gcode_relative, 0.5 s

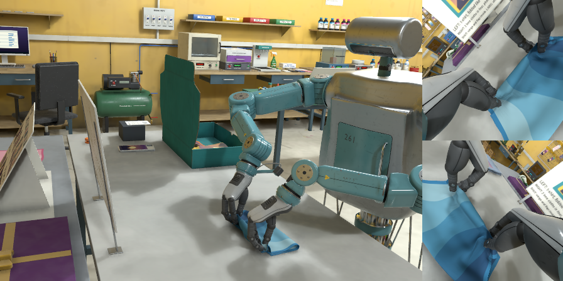R 562 -98 17, -5 0 -100, 99 15 -5, 0, tips 15 37 125, 21 50 125, 5 48 126. L 590 50 19, -4 2 -100, -92 39 5, 0, tips 14 -38 125, 21 -52 126, 3 -51 126. Base. Camera 1287 769 568, -56 -78 -27, -82 57 5

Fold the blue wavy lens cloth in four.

T1 G91 G1 X-5.6 Y0.0 Z13.7 A0.1 B-0.5 C0.5 S0.0
T2 G91 G1 X-6.2 Y0.4 Z13.8 A0.0 B0.0 C-0.5 S0.0
